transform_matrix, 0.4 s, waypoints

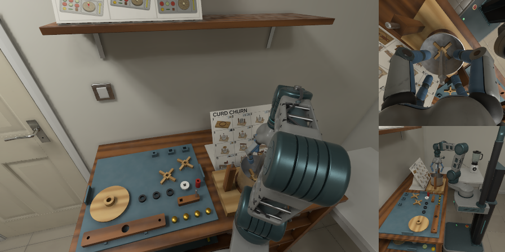R 385 -235 209, 1 0 -100, 3 100 0, 76, tips 0 -46 157, 48 0 158, 0 48 158, -48 0 158. Base. Head -13 38. Camera 24 144 708, 77 -18 -62, -23 -97 0
matrix: -1.000 0.027 0.006 0.385 0.027 1.000 -0.003 -0.235 -0.006 -0.003 -1.000 0.209; gripper: 0.076; thumb: 0.000 -0.046 0.157; index: 0.048 0.000 0.158; middle: 0.000 0.048 0.158; ring: -0.048 0.000 0.158
base: 0.000 0.000 0.000
head: -0.229 0.664

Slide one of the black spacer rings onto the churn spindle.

matrix: -1.000 0.026 0.003 0.395 0.026 1.000 0.000 -0.224 -0.003 0.000 -1.000 0.251; gripper: 0.045; thumb: 0.000 -0.032 0.155; index: 0.030 0.000 0.155; middle: 0.000 0.030 0.155; ring: -0.030 0.000 0.155
head: -0.226 0.663
